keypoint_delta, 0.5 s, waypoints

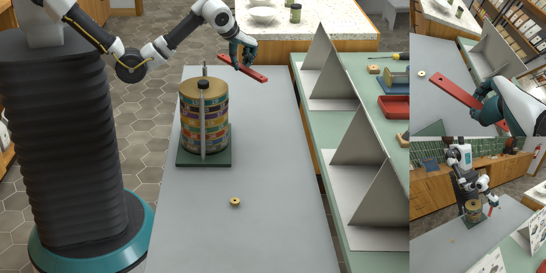R 107 639 1440, 1 100 -1, 83 0 56, 19, tips 16 29 124, 23 63 125, 7 63 125, -10 42 56, -22 42 51. Base. Camera 878, -1 54 84, 100 2 0

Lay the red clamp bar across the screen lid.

R405412409506500518492500481t501519494i499491497m499492497r500500500l500500500 B500500500
